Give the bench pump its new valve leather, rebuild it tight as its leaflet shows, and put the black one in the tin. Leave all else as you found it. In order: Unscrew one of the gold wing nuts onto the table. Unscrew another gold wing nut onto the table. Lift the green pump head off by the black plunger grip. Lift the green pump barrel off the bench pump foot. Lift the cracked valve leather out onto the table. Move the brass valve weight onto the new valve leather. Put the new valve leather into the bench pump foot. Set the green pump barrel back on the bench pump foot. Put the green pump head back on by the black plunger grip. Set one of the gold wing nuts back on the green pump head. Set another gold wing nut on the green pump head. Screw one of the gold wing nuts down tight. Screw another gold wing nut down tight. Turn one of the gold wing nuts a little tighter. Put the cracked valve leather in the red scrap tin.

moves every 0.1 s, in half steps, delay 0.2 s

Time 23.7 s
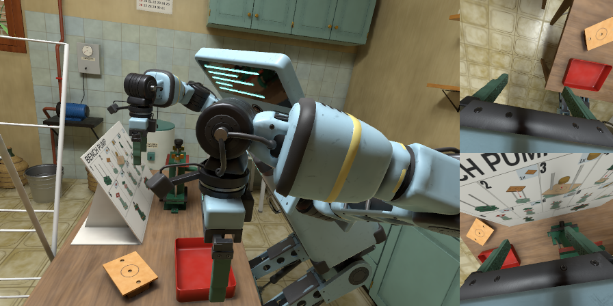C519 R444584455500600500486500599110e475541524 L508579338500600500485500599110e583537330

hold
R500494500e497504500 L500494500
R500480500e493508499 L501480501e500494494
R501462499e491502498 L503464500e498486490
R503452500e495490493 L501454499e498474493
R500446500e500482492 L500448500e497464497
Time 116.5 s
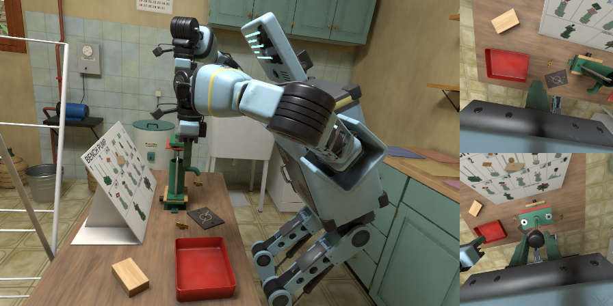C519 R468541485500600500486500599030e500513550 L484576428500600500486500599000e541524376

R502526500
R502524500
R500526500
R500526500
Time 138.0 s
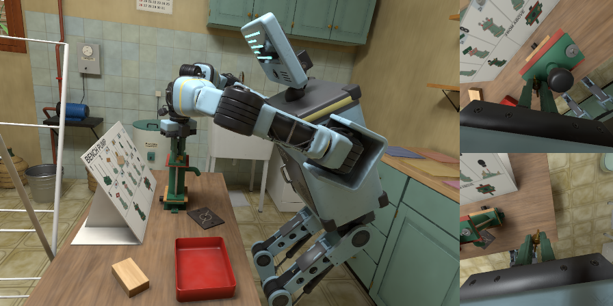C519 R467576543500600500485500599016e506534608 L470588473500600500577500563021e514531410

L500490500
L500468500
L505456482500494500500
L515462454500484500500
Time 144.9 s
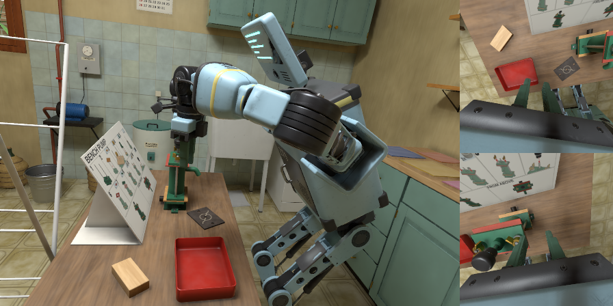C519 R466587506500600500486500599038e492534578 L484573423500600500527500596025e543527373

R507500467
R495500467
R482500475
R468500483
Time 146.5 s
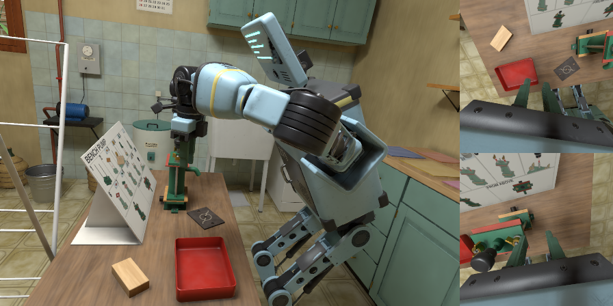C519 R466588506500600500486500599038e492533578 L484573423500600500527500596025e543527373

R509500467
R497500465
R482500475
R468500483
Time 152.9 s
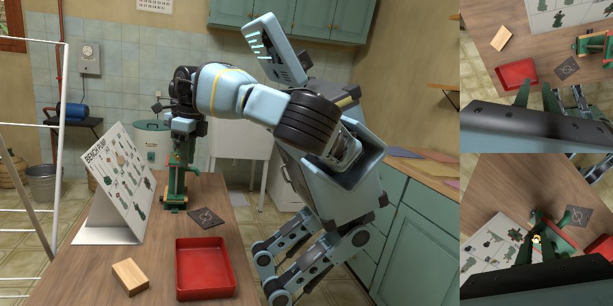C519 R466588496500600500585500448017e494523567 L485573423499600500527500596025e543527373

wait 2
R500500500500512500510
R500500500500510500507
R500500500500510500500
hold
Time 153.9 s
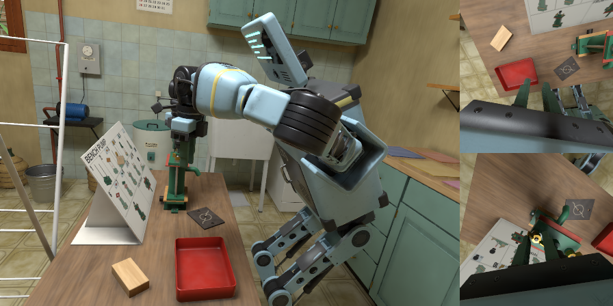C519 R466588496500600500578500437025e494522567 L485573423500600500527500596025e543527373

R500488500
R500466500
R499456518
R500464551
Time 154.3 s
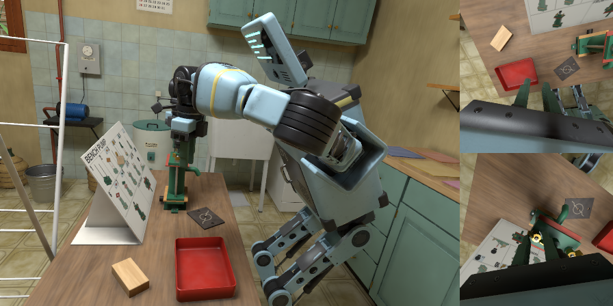C519 R466586496500600500577500436025e494522567 L484573423500600500527500596025e543527373

R500474581
R499480601e525492589
R500484609e530496594 L496502516
R501484611 L488502541
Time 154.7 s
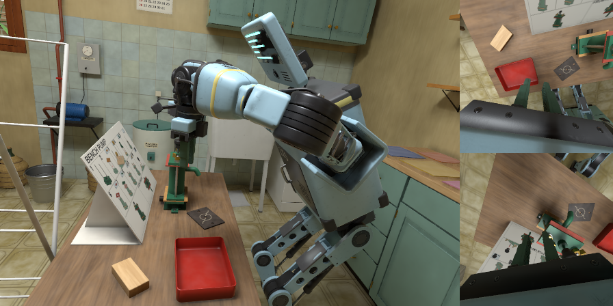C519 R466579508500600500577500436025e497519576 L485573423499600500527500596025e543527373

R499484611e530524594 L477504571
R497486611e533532590 L470508595
R499488603 L466508606500500498500
R501488587 L466508608e437488584
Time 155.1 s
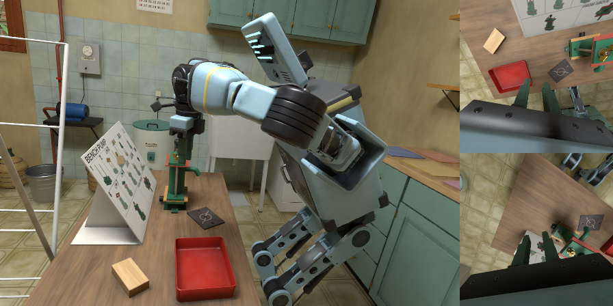C519 R466575532500600499577500436025e504520596 L481574434500600500527500596025e537526378

R502492557 L468510604e443490586
R500496526 L469510600e451496584
L474514591e458502577
L480520576e468506562
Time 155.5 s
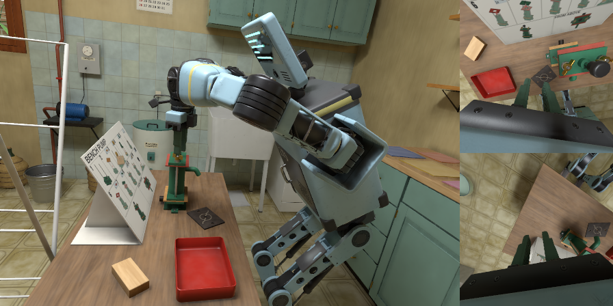C519 R467573548500600499577500436025e511525610 L474576457501600500527500596025e524523395

L487526557
L494534538
L499538520
L499538506
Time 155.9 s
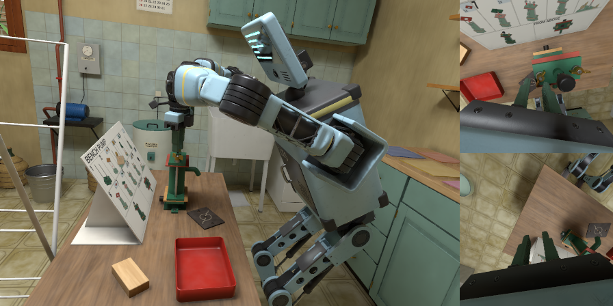C519 R466573548500600500577500436025e511525610 L470581472500600500527500596025e517525409

L500530502
L500518502
L500504502500500500475
L500500500
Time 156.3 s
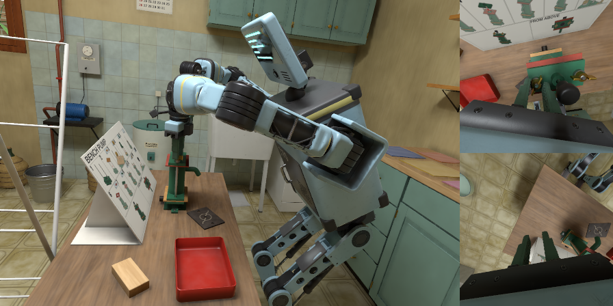C519 R466573548500600500577500436025e511525610 L470588473500600500527500596025e515528410

hold
hold
L500500500500522500500
L500500500500558502500e498506498
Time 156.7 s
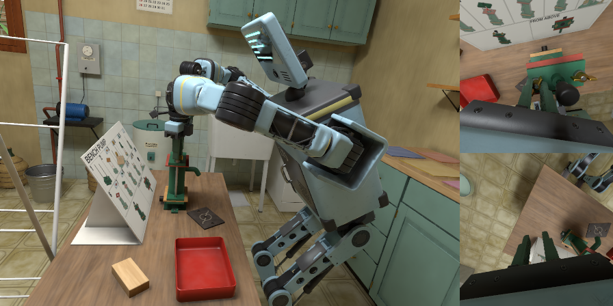C519 R466573548500600500577500436025e511525610 L470588473500600500527500596016e514529410

L500500500500584502500
L500500500500592500500e496512499
L500500500500594500500
L498500500502594500500
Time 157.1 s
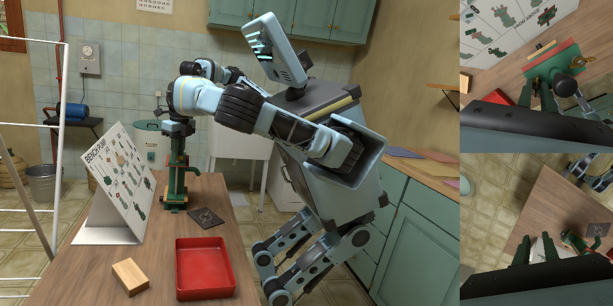C519 R466573548500600500577500436025e511525610 L470588473500600500566500575017e514530410

L500500498500594502500e499512494
L500500498500594502500
L498500498500576502500
L498500498500540500500
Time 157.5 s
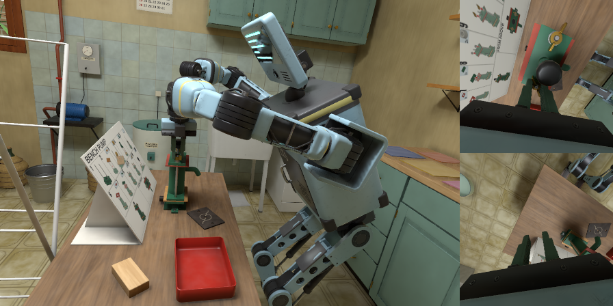C519 R466573548500600500577500436025e511525610 L470588473500600500598500518017e513533409

hold
hold
L498500498500536502500e503498496
L498500498500564502500
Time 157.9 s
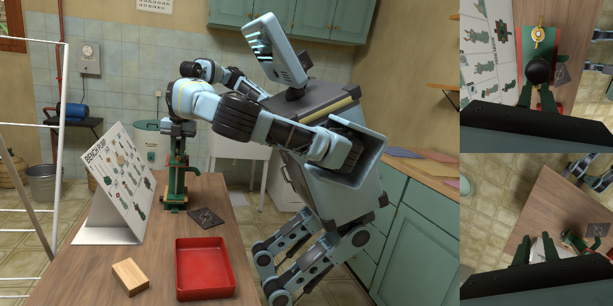C519 R467573548500600500577500436025e511525610 L470588473500600500600500494017e513535409

L498500498502576502500
L498500498502572502500
L498500498500548500500
L498500498500524500500e500496502
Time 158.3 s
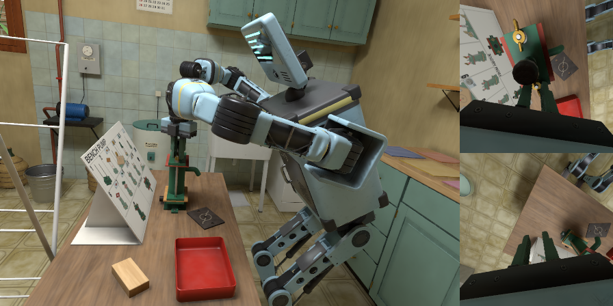C519 R467573548500600500577500436025e511525610 L470588473500600500590500457018e513536409

hold
hold
L498500498500510500510
L498500498500510500507
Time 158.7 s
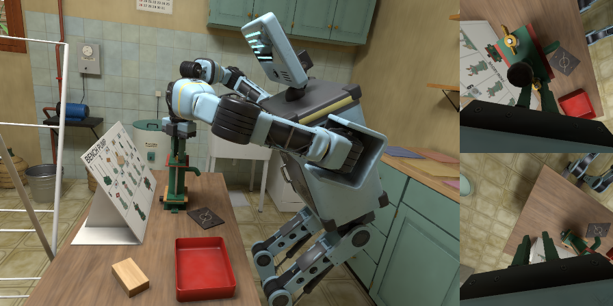C519 R467573548500600500577500436025e511525610 L470588473500600500585500447018e513536409

hold
hold
hold
hold
L500496500
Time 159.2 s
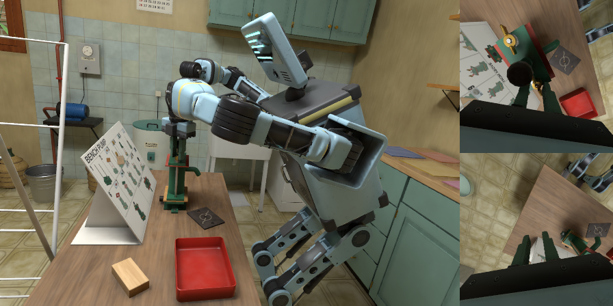C519 R466573548500600500577500436025e511525610 L470588473500600500583500444025e513536409

L502476498
L505454493
L519452465
L538466437500496500540e534480434
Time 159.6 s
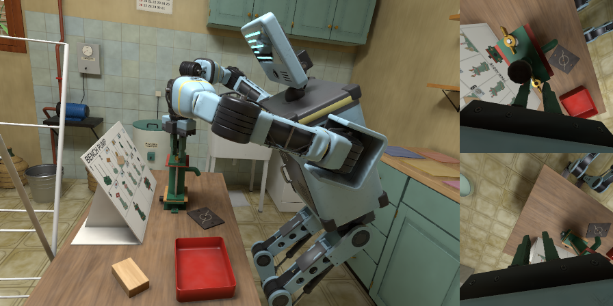C519 R466573548500600500577500436025e511525610 L470585473500600500582500443025e513535409

R500500498 L553482431500472500540
L561496442500446500540
L565508457500420498540e541488439
L568516468500402498540e540486449
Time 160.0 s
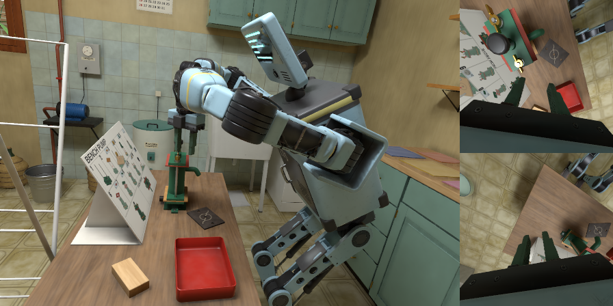C519 R467573548500600500577500436025e511525610 L479578461500600500589500455053e519531398

L564522477498396498530e534488461
L559532483498396498500e529490470
L550552493500412498500
L540572506500432498500
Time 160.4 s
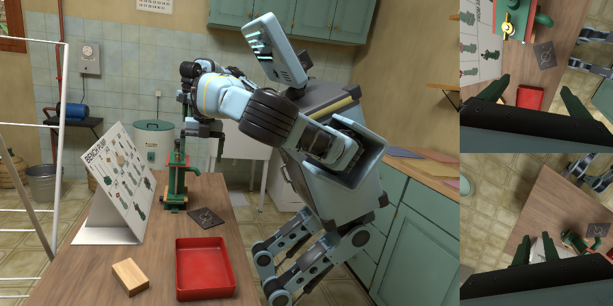C519 R467573548500600500577500436025e511525610 L493582454499600500597501524104e528529386

L526594518500460498500
L510610530e466542521
L501618535e459552532
L496614538e458554538
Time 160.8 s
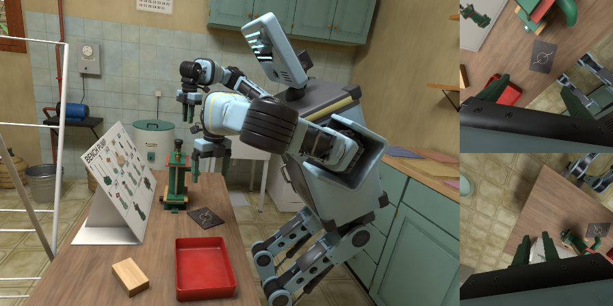C519 R467573548500600500577500436025e511525610 L500599456500600500578500562104e528532384

L497600534
L498578526
L498546516
hold
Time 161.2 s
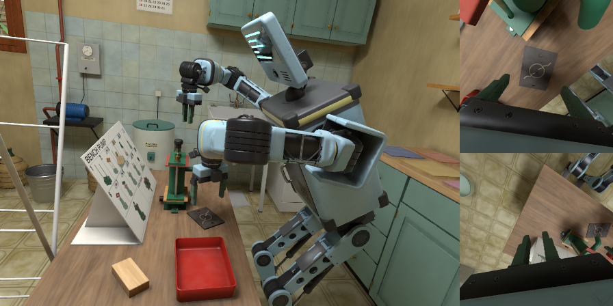C519 R466573548500600500577500436025e511525610 L500622463500600500579500562104e519543392

hold
hold
hold
L499520496500498500500
L499538494
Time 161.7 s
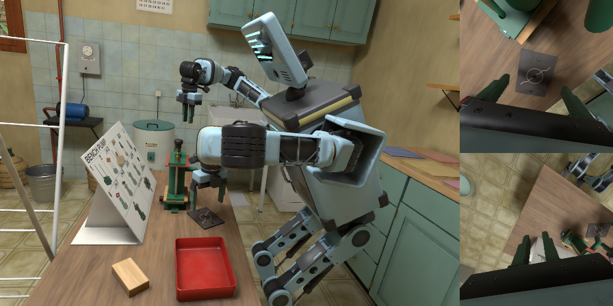C519 R466573548500600500577500436025e511525610 L500626465500600500579500562104e518547394

L499544494
L498538498
L500534498e495512507
L500530500500500500460e495510507
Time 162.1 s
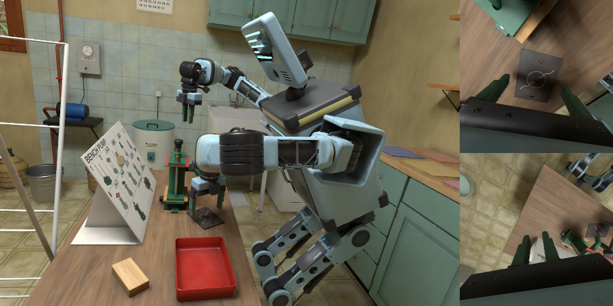C519 R466573548500600500577500436025e511525610 L499633464500600500578500562104e517551394

L500516500500500500460
L500506500500500500460
L500500500500500500490
L500496498500500500490
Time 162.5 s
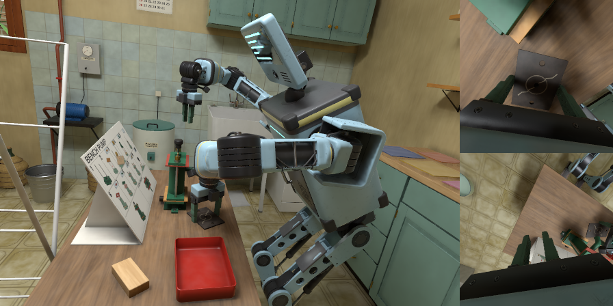C519 R466573548500600500577500436025e511525610 L499638464500600500578500562086e516554395

L501470494500500502490
L501444482500502502500
L501444441500512500500
L501458399500522500500e565472415
L503474375500526500500e583480403
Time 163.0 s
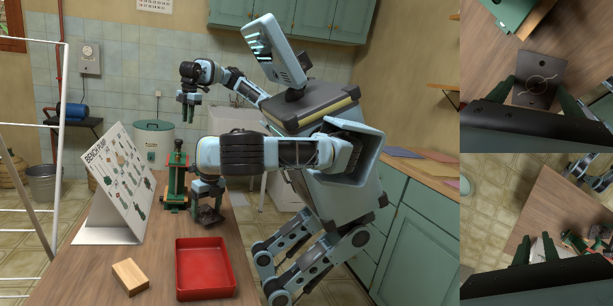C519 R466573548500600500577500436025e511525610 L499632462499600500579501562085e518550392

L505482371500526500500e588490412
L505486371498526500500e593498423
L503486373498526500500e595500431
L503486371498526500500e596506440
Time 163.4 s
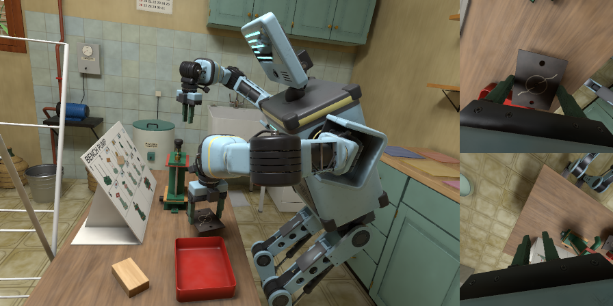C519 R466573548500600500577500436025e511525610 L500625438500600501588500547085e535546373

L505486373498526500500e592508451
L505486387498524500500e580504464
L504490408498520500500
L502494448
